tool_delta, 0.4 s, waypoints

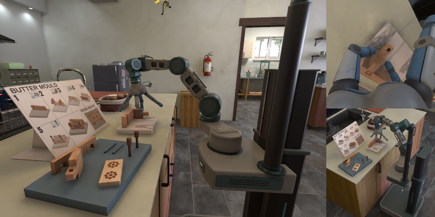R -131 244 944, 14 99 -2, -7 -1 -100, 42, tips 0 -31 158, 124 0 138, 0 31 157, -124 0 138. Base. Camera 323, 0 24 97, 100 0 0

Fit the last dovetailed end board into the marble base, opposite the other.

R501528467499496503501t500499500i500500500r501500501 B500500500
